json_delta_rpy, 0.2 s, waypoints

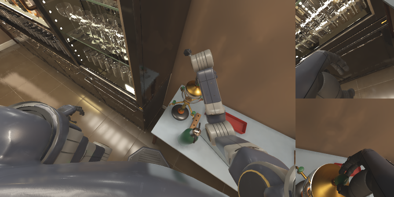R 546 -194 446, 1 0 -100, 65 -76 1, 18, tips 14 27 124, 23 60 125, 5 59 125, -10 43 56, -22 42 51. L 233 462 325, 0 0 -100, -98 20 0, 41, tips 15 -19 124, 24 -75 126, 6 -74 126, -10 -40 66, -21 -39 59. Base. Head 12 60. Camera 98 15 936, 49 10 -86, 21 -98 0

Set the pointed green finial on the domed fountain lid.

{"right": {"position": {"x": -0.6, "y": -0.5, "z": -3.4}, "rotation": {"roll": -0.1, "pitch": 0.4, "yaw": -0.1}, "grip": 0.05, "thumb": {"thumb_x": 0.1, "thumb_y": -1.2, "thumb_z": 0.0}, "index": {"index_x": 0.1, "index_y": 1.1, "index_z": 0.1}, "middle": {"middle_x": 0.0, "middle_y": 1.0, "middle_z": 0.0}, "ring": {"ring_x": -0.1, "ring_y": 0.2, "ring_z": 0.0}, "little": {"little_x": 0.6, "little_y": -0.5, "little_z": 0.4}}, "left": {"position": {"x": 0.2, "y": 0.0, "z": 0.0}, "thumb": {"thumb_x": 0.1, "thumb_y": -0.1, "thumb_z": 0.0}, "index": {"index_x": -0.3, "index_y": -0.4, "index_z": 0.0}, "ring": {"ring_x": 0.0, "ring_y": -0.5, "ring_z": -0.2}, "little": {"little_x": 0.2, "little_y": 0.1, "little_z": 0.0}}, "head": {"pan": 0.1, "tilt": 0.0}}
